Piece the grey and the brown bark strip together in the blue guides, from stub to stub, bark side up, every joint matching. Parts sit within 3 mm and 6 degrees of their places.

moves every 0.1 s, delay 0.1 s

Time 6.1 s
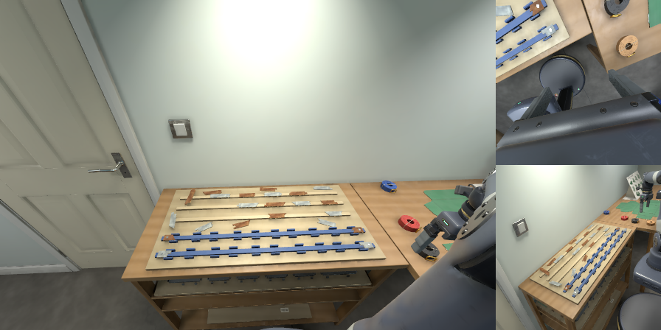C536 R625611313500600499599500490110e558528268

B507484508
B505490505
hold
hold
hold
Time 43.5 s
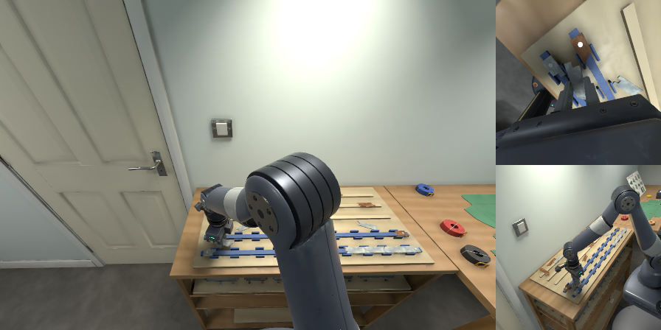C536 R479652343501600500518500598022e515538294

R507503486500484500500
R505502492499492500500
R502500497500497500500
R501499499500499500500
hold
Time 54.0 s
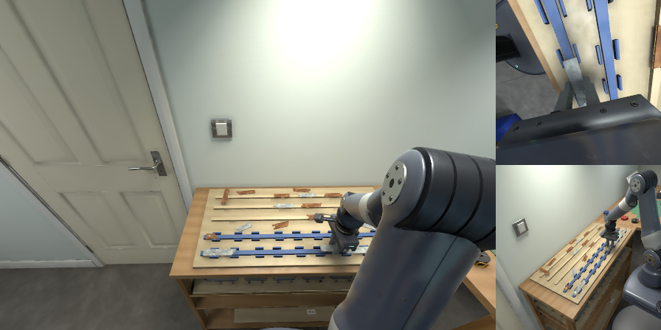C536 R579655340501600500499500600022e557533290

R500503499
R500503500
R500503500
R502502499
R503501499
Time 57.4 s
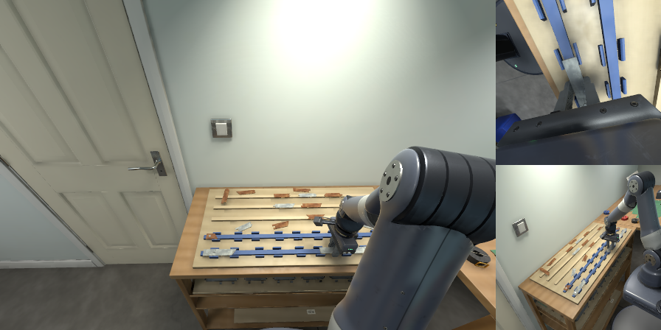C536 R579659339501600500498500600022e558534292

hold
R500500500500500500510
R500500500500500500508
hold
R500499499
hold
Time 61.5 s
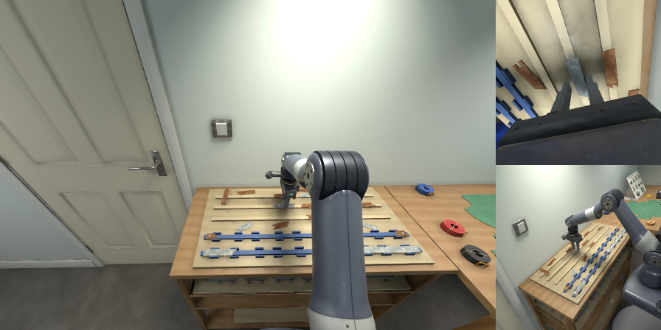C536 R543653392501600500498500600030e543552320

R501510498
R501507499
R500503499
R500501499
hold
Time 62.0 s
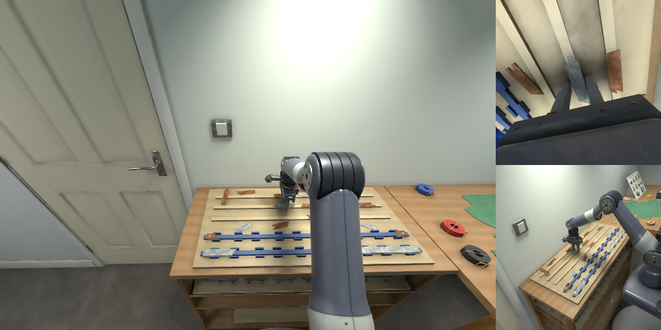C536 R543657392501600500498500600030e543553322

R501500499501500500485
hold
hold
hold
hold
hold
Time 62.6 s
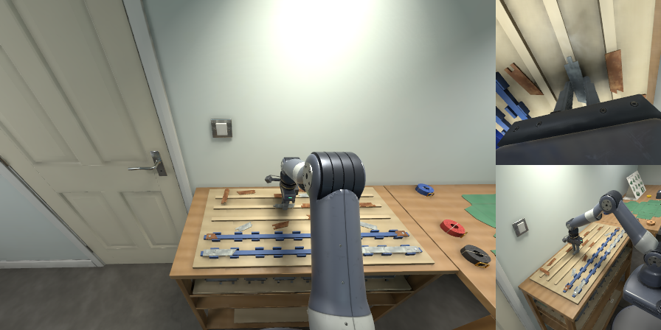C536 R543658392501600501498499600022e543553322

R500495499500500500504
R500491499
R499487498500502500500
R498486496500506500500
R494488490500514500500
R489492484500524500500
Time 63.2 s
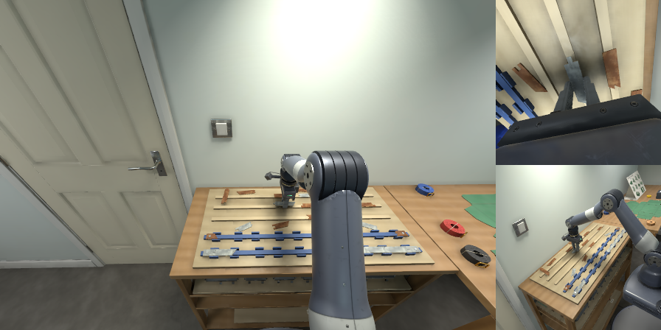C536 R543653392501600501502499600022e542551320

R483495478500536500500
R479498473500544501500
R477499469500550501500
R477499467500552501500
R476499467500553500500
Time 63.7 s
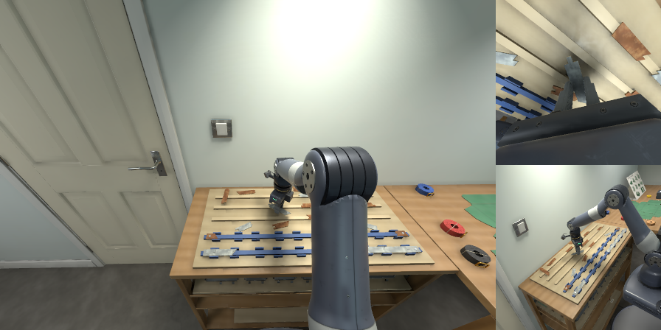C536 R534651380501600501565499576022e538544311

R476500468500553500500
R476500468500553501500
R477499468500553501500
R476499468500553501500
R476499468500553501500
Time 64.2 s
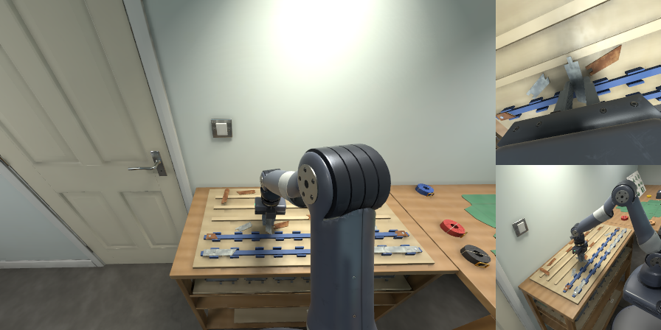C536 R521651363501600501599499488022e533538300

R476500468500553501500
R477500468500552501500
R477502470500550501500
R479504472499546501500
R484505478499537500500
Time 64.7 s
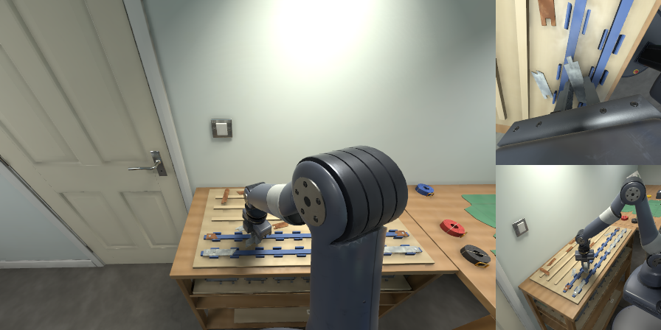C536 R508652346501600501547501412022e529533291

R489505483500528500500
R493504489500518500500
R497502494500510501500
R499501498
hold
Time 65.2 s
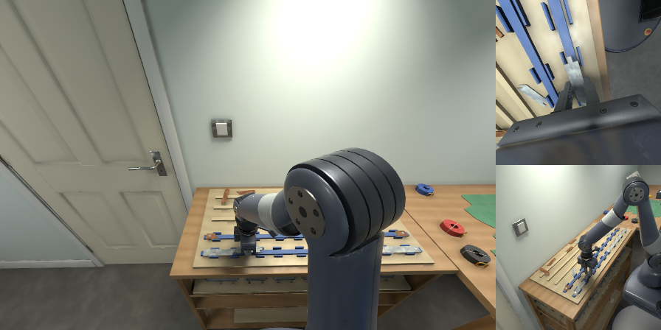C536 R502654338501600500503500400022e527533288

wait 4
R501500500
hold
hold
hold
R500503500
R500505500
R500505500
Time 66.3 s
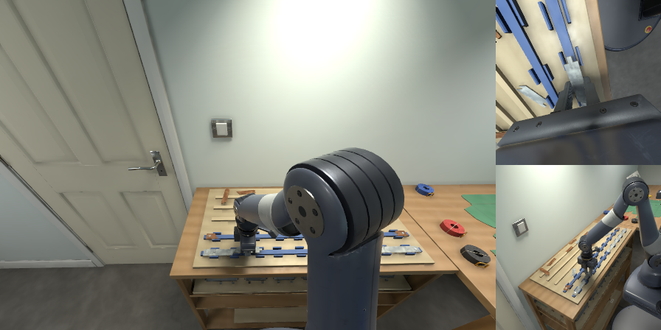C536 R502655338500600500502500400022e526533289

R500504499
R501503499
R501503499
R500502500
R498501500
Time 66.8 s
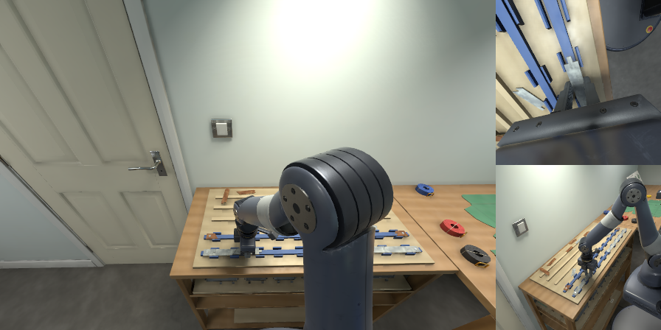C536 R501658338500600500502500400022e525534291

R499501500
R500501500500500500510
R501501500500500500508
hold
hold
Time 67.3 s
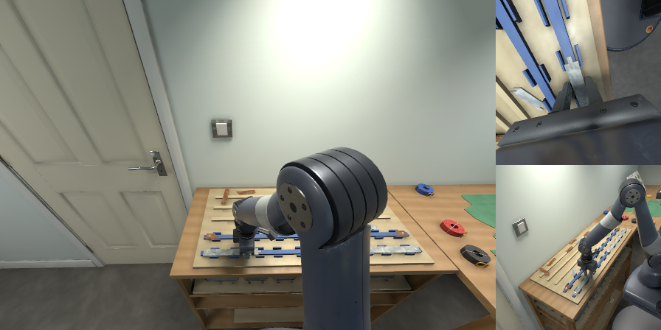C536 R501658338500600500502500400030e525534291

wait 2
R501495499
R501490500
R500487502
R500486506500500500495
R501488516
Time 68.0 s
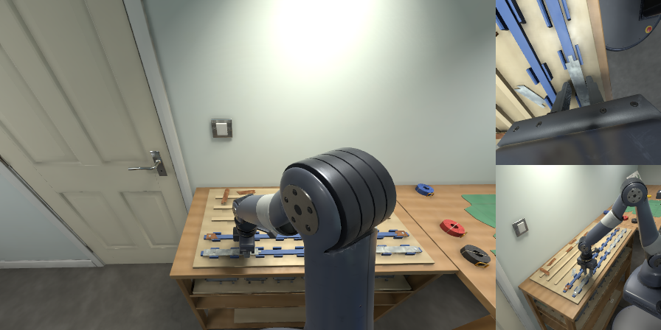C536 R501655339500600500502500400030e526533289

R501492527500499500500
R500496541500498500500
R500499552500498500500
R501500557500498500500
R501500559500497500500
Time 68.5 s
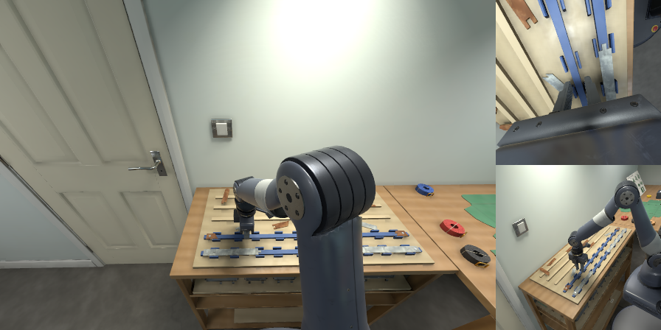C536 R500651356500600500504500400025e525538298

R500499560500497500500
R500500560501498500500
R501500560501498500500
R501500560501497500500
R500500556501497500500
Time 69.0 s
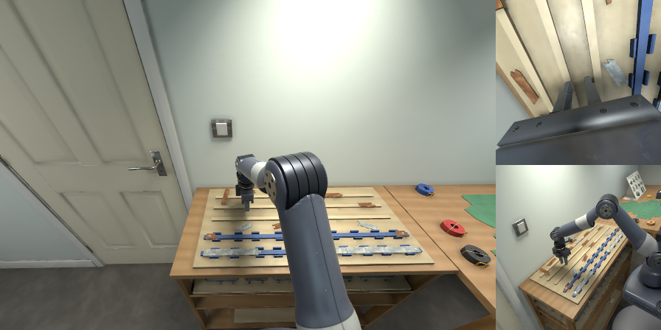C536 R500651389501600499509499400025e523553319

R500501552501498500500
R500502542501499500500
R500502530501499500500
R500500519
R501500510
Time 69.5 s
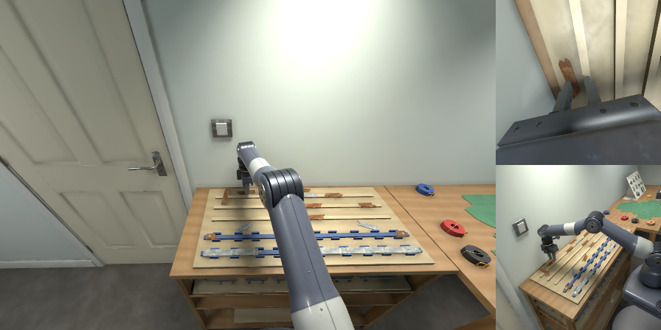C536 R500653414501600499512499401025e521576335

hold
hold
hold
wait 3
R500498499
hold
